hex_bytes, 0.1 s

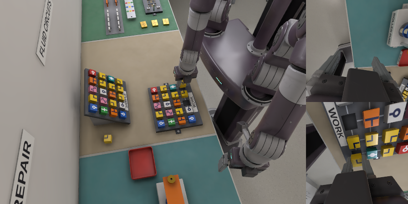R 124 817 632, -2 99 16, -99 0 -17, 29. L 256 701 195, 0 100 1, -100 0 9, 94. Base. Camera 868, -2 84 54, 100 2 0

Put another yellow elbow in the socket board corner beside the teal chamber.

80E8068367F9808801FFF800800800800800800000800800800
